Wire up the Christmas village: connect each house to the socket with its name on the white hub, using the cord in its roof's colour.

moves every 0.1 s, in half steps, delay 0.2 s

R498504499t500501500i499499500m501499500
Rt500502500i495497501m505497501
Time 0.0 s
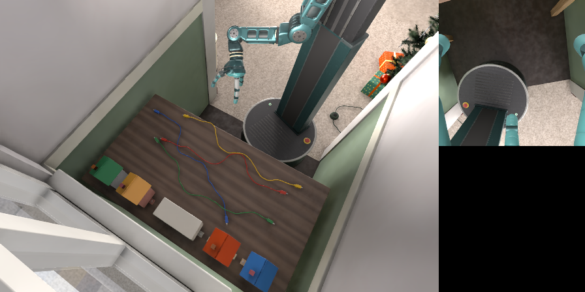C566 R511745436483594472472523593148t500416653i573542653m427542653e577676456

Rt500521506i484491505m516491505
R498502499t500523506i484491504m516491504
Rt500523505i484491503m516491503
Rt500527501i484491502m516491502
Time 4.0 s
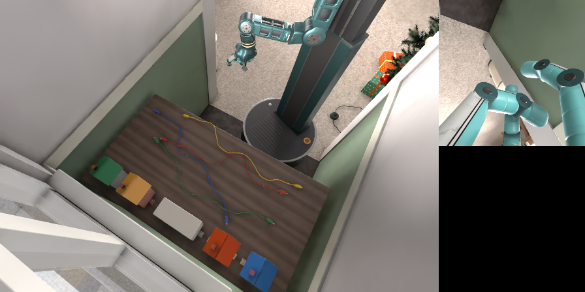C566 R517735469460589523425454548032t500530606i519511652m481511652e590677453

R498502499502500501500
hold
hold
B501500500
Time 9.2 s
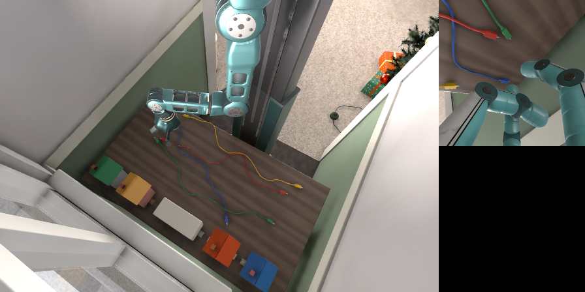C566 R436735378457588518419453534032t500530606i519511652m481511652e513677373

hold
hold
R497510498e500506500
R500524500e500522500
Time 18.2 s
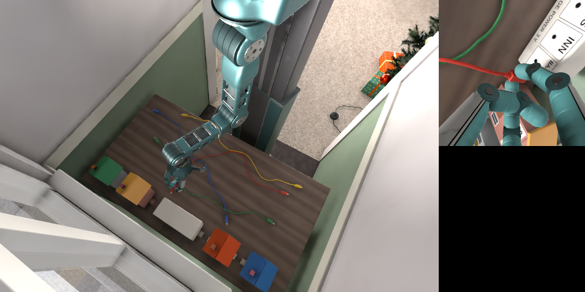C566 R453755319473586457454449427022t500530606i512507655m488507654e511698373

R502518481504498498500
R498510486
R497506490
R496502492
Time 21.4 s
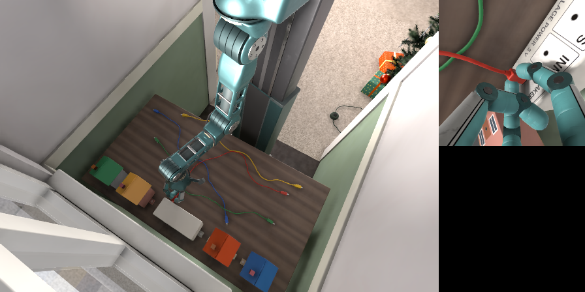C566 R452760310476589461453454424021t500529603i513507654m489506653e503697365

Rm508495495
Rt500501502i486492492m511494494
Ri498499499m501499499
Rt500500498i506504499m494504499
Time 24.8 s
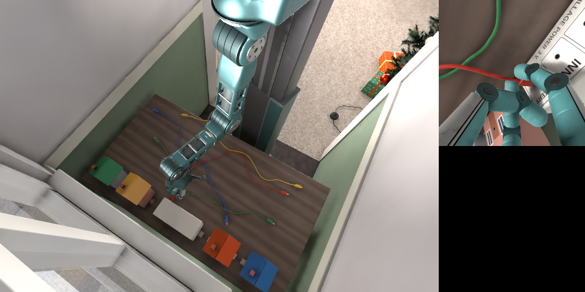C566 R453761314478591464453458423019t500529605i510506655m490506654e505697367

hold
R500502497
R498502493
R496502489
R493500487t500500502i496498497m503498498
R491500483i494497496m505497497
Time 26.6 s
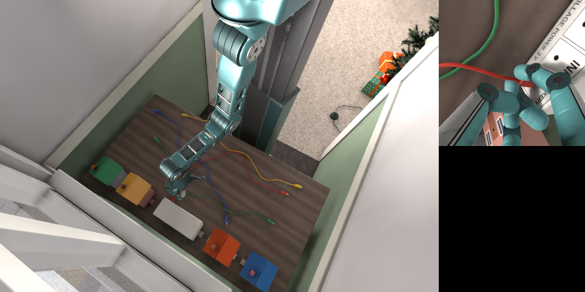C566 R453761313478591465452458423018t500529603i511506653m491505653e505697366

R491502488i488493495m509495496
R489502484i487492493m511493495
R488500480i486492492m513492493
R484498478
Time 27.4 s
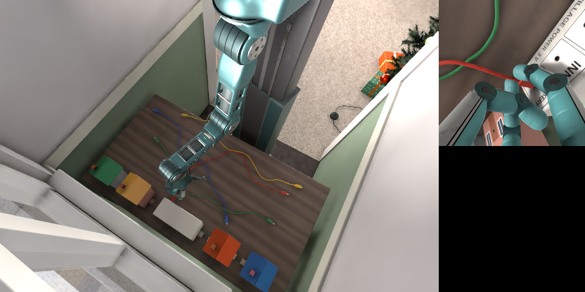C566 R453762313479592466452460422017t500528603i510506654m491505654e503697365

Rt500500498i490494494m505497496
R482496474495500504500i488493494m507496496
R491496488i489494496m509495497
R500498500
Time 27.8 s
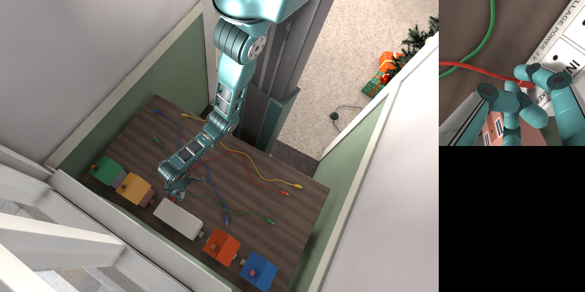C566 R453762312479592466452460422018t500529604i510506653m491505652e502697364

R500500503
Rt500500501i495497498m504498499
Rt500500502i493496497m506497498
Ri491495495m508496496
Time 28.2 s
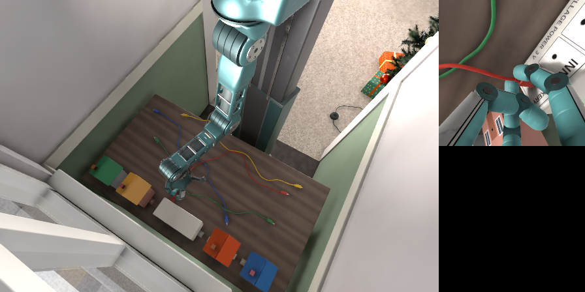C566 R453761313478591465452458423018t500529603i510506654m491505654e504697366

Rt500501503i503502499m497502499
Rt500500501i507504500m493504500
Rt500500498
Ri507504499m493504499
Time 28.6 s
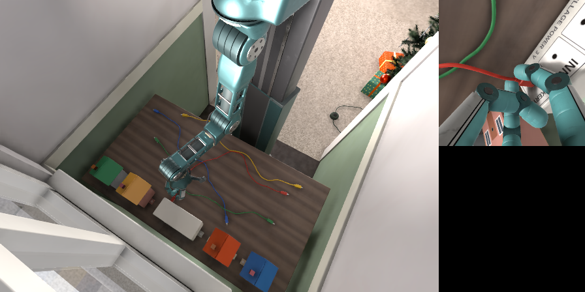C566 R453761313478591464452458423020t500529606i511507654m490506653e504697366

Ri506503500m494504500
Ri503502500m497502500
Ri501500500m499501500
Rt500500501
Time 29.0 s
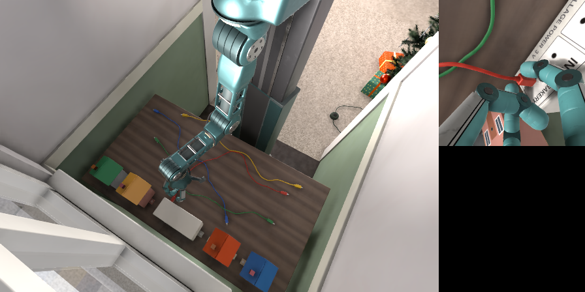C566 R453761313477591464452458423032t500529603i519511653m482510653e504697366

hold
Rt500500502
Rt500500502i500500499
Rt500500502
hold
R502500501
R509486512495500504500
R514470528489502507500
R518462555488508509500
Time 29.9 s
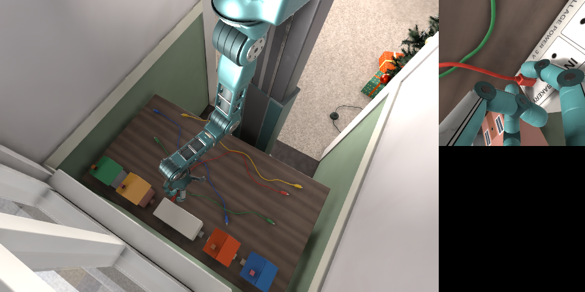C566 R453761313477591464452457423032t500529606i519511652m482511653e504697366

R515466575489518507500
R507480589494528505500
R499494593499534502500
R493502593500536500500
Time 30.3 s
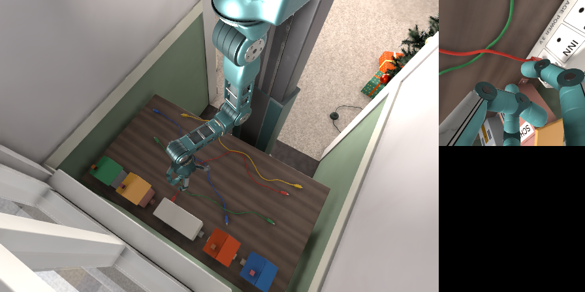C566 R456753325470586459448449431032t500529606i519511652m482511653e514697376

R493504593500538500500
R496502593500538500500
R498502594502536501500
R499502596502536501500
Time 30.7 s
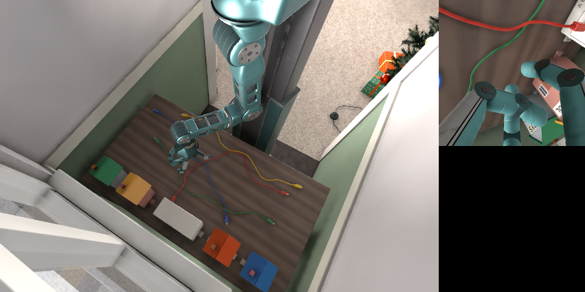C566 R454753344460586468433449447032t500529606i519511652m482511653e525696379

R500502594502538501500
R502502592502538501500
R503502594502538501500
R503504594501538498500
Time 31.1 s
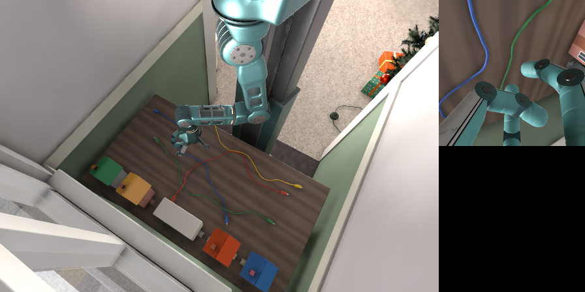C566 R454753364453586479421448466032t500529606i519511652m482511653e533695375

R506506593501538498500
R506508593501538498500
R509508593502538497500
R509510593502538494500
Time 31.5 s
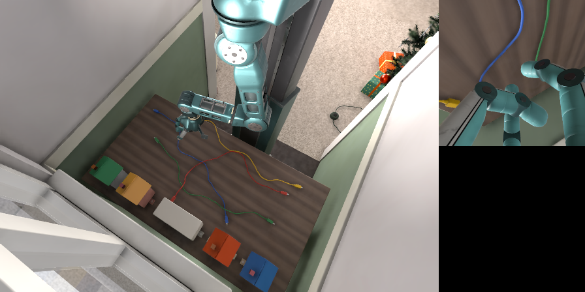C566 R455753383449586492415449487032t500529606i519511652m482511653e533695367

R510514591501536493500
R508518587499534492500
R509520580500532490500
R506520561500526490500
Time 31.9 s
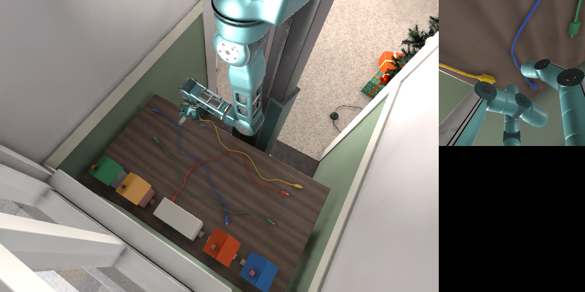C566 R457755403452588505413452510032t500529606i519511652m482511653e525696364

R504520541499516492500
R502514520499508494500
R502506507
hold
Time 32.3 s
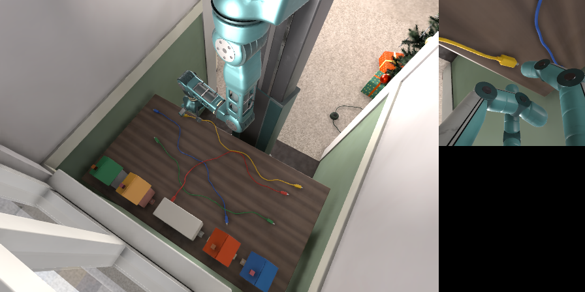C566 R458759414459590511413457524032t500529606i519511652m482511653e517697368

hold
R498518499
R498532496
R498536496
R498532499
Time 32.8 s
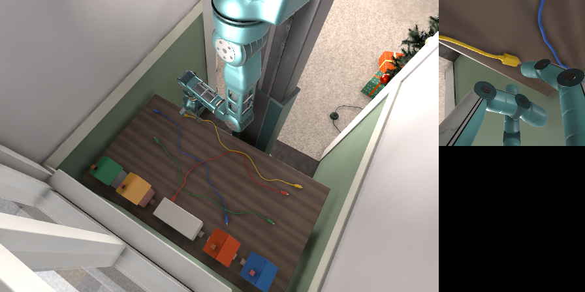C566 R459760414459591511413458524032t500529606i519511652m482511653e516697369

R500526500
R500520500
R500512500
hold
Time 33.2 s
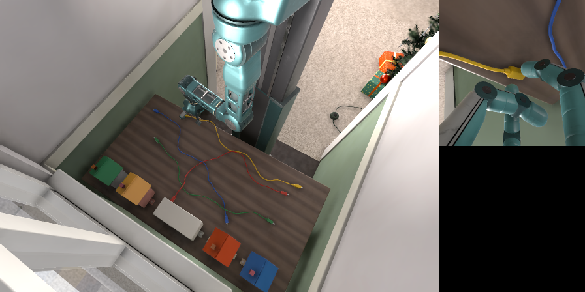C566 R458766414459591511413458524032t500529606i519511652m482511653e516697369

hold
hold
Ri493496501m507496501
hold
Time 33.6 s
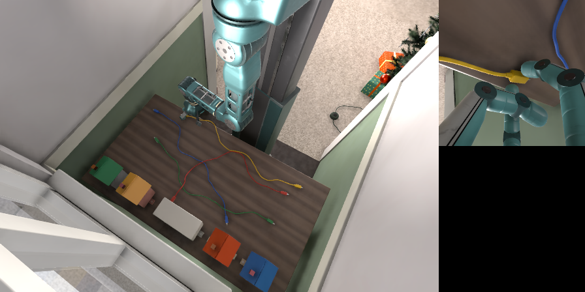C566 R458768414459591511413458524032t500529606i519511652m482511653e516697369

Rm507496500
Ri494496499m506497498
Ri492495498m507496497
Ri490494497m510494495
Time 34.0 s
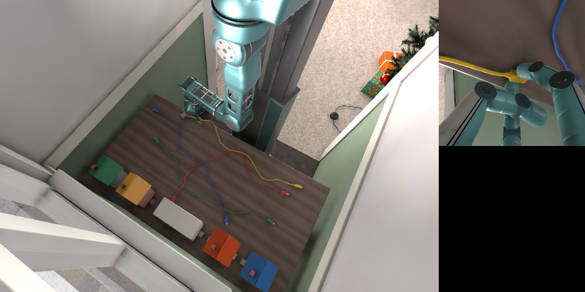C566 R458768414459591511413458524024t500529606i514508654m487507654e516697369

Ri490494496m512493494
Ri488493494m512493494
Ri486492492m513493493
Rm513492493
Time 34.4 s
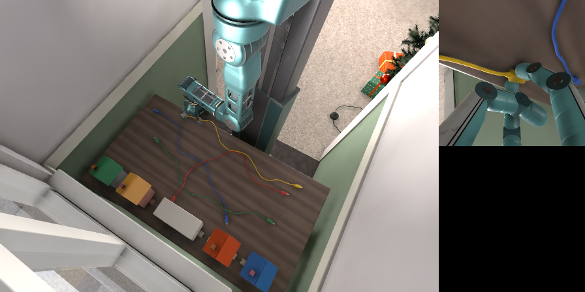C566 R458767414459591511413458524022t500529606i512507655m488507654e516697369

Rm514492492
hold
R500500500500498500500
R500480497
R496456492502496501500
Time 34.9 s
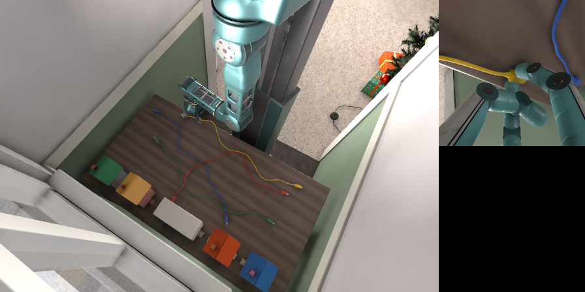C566 R458767414459591511413458524021t500529606i512507654m488507654e516697369

R486446469502484504500
R477452444501472508500
R470466428501464511500
R466478426501462511500
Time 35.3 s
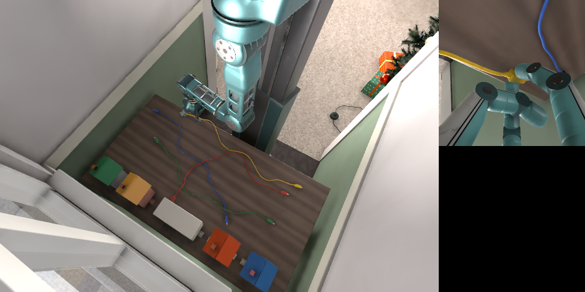C566 R457760412458590510412457520021t500529606i512507654m488507654e517697368

R465486425500460510500
R465490425498460506500
R465494425498460503500
R465496425498460503500
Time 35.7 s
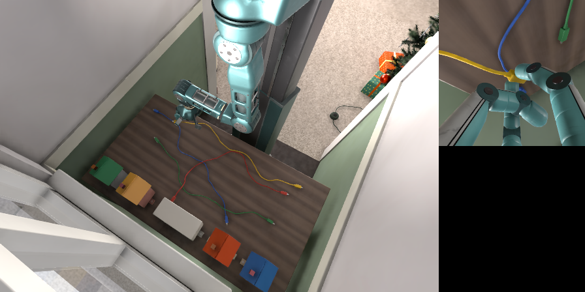C566 R450754396451587499413451496021t500529606i512507654m488507654e523697367

R465498425499460502500
R463500423499460502500
R462502422500460500500
R462504422500460500500
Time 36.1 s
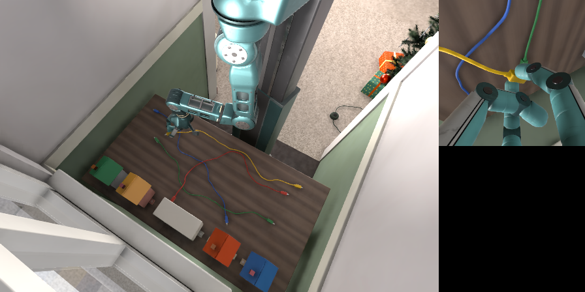C566 R443753380452586484418449473021t500529606i512507654m488507654e522697371

R460504424500460500500
R462504425498460499500
R460504424498460499500
R462504422500460500500
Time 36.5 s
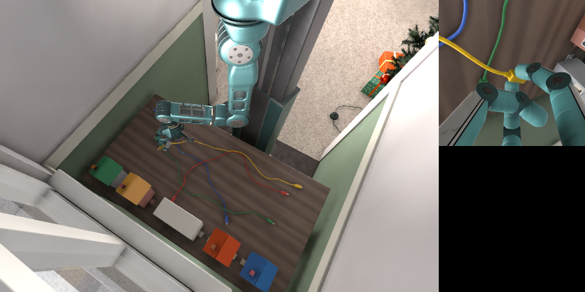C566 R436753364458586472429449451021t500529606i512507654m488507654e514698373

R462502422499462502500
R464500429499464502500
R468500440497474500500
R474500455497484500500
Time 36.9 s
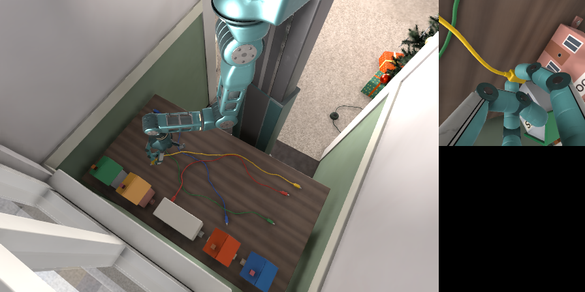C566 R428753348468586461445450433021t500529606i512507654m488507654e502697371

R485502473
hold
hold
hold
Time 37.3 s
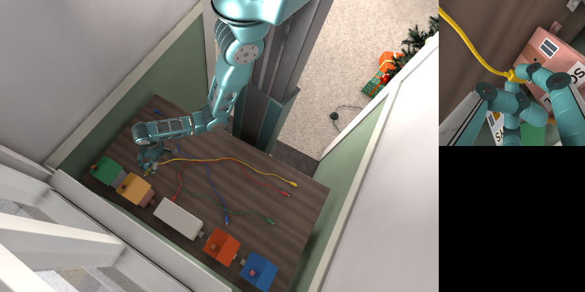C566 R423753338473586456455448427021t500529606i512507654m488507654e494696368

hold
hold
R502510494503500500500
R506518489505498496500
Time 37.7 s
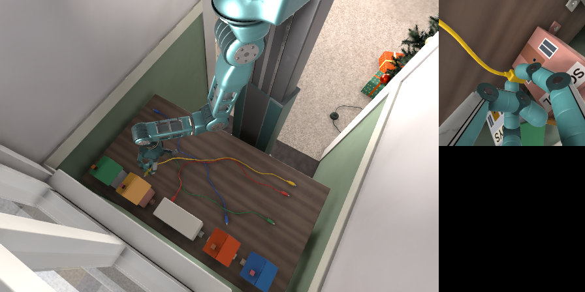C566 R423753338473586456455448427021t500529606i512507654m488507654e494696368

R506526482508498496500
R507530478508498496500
R504526478505498496500
R501518483
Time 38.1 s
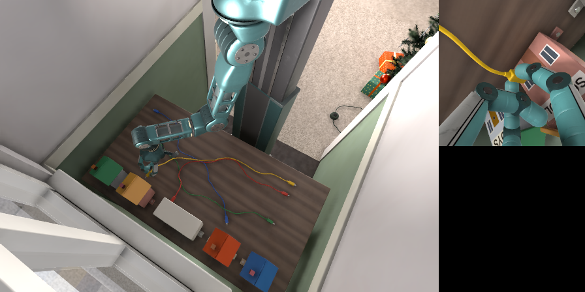C566 R424756336475587458455451425021t500529606i512507654m488507654e493696367

R497510488
R497504490
R496502492
R495502494
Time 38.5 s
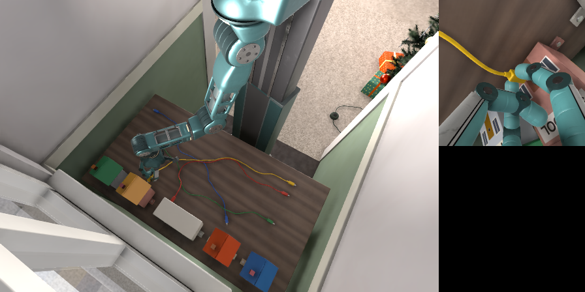C566 R424760332476589460455454424021t500529606i512507654m488507654e491695365

R495502494
R496502492
R495502491
R495502491
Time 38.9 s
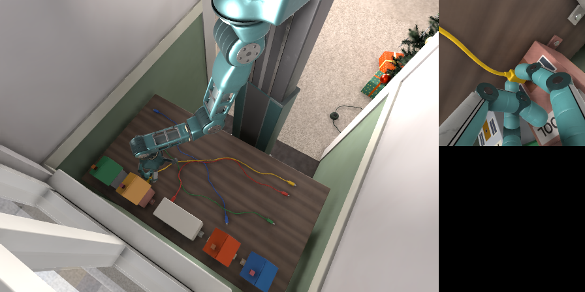C566 R424760331476589460455454424021t500529606i512507654m488507654e490695365

R493502489
R491502488
R489502484
R488504483i496498498m503498499
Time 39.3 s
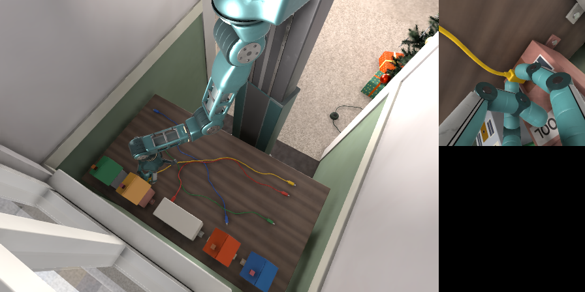C566 R423760329477589461454454424021t500529606i512507654m489507653e489694364

R486504482t500500497i494496496m505497498
R485502481i491495495m506496498
R483502477i488493493m508495497
R481504475i486492492m509495497
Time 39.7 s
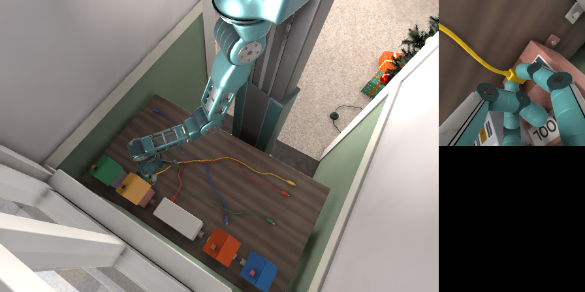C566 R423760329477589461454455424021t500529606i513507654m489506653e488694363

R481504475i487492493m510494497
R486504479
R495502491499498502500
R501502498
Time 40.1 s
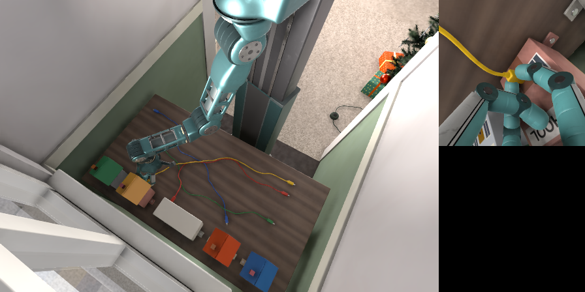C566 R422760328477589461454455424021t500529603i512507653m489506654e486693362

R501504498
hold
hold
hold
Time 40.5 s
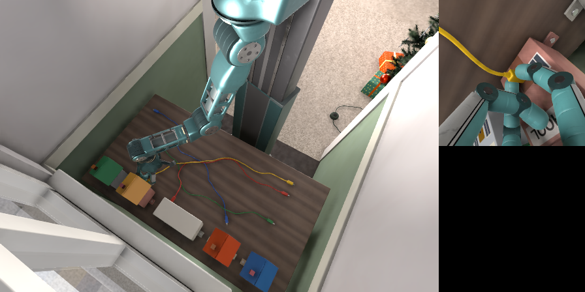C566 R422760328476589461455454423021t500529603i512507653m489507655e488694363

Rt500499499i507504500m493504500
Rt500499500
Ri506504499
Rt500500501i505503500m492505500
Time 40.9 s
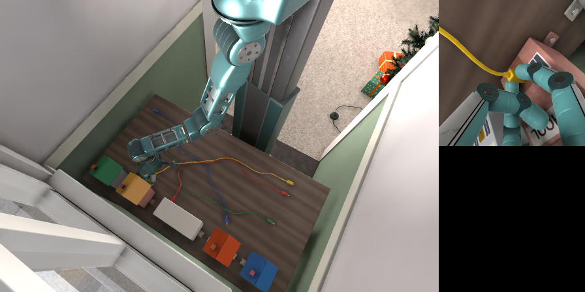C566 R422760328476589461455454423022t500529603i513507653m488507655e488694363

Rt500501501i502501500m497502499
Rt500501502m500500499
Rt500501502i499500500m502499498
Rt500501502
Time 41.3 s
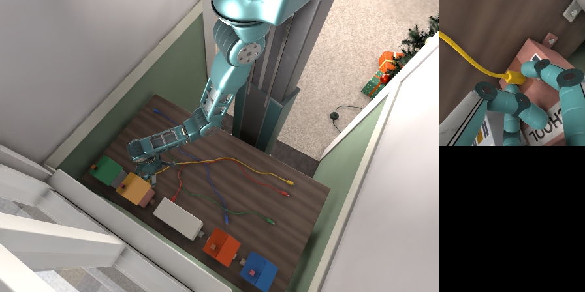C566 R422760327477589461455454423033t500529604i519511653m480511654e488694363

R500502500m500500499
Rt500500501
hold
hold
R509486515496500502500
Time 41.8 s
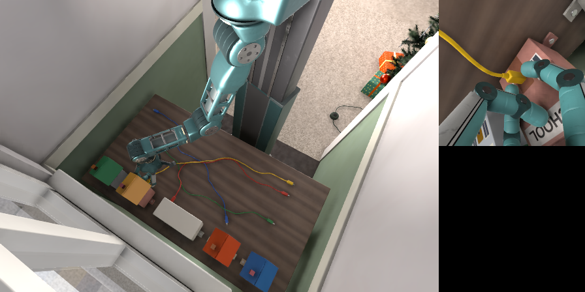C566 R422760327477589461455454423032t500530606i519511653m482511652e488694363

R517470533494502505500
R521466557494512505500
R519472570495524504500
R511486577496532502500
